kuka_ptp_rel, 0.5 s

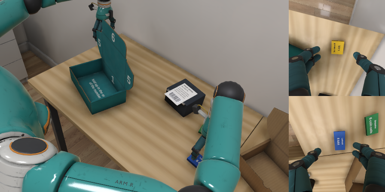R joints 85 77 -53 91 91 -95 30, 538 -350 113, 0 1 -100, 100 7 0, 81, tips 0 -50 146, 12 48 147, -12 48 147. L joints 94 63 -57 61 -95 97 38, 624 362 112, 0 0 -100, 94 33 0, 85, tips 0 52 146, 12 -51 147, -12 -51 147. Torso joints 418. Base. Camera 77 -536 768, 48 51 -71, 78 -62 8

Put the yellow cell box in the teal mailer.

R: PTP_REL {A1 -0.10, A2 -0.27, A3 -0.11, A4 -0.94, A5 -0.06, A6 0.14, A7 -0.74}
R: GRIP(81.1)
L: PTP_REL {A1 0.37, A2 -0.72, A3 -0.24, A4 -0.91, A5 -0.27, A6 0.11, A7 -0.17}
L: GRIP(85.6)
SET_base({forward 8.6, left -7.6, turn_left 0.01})
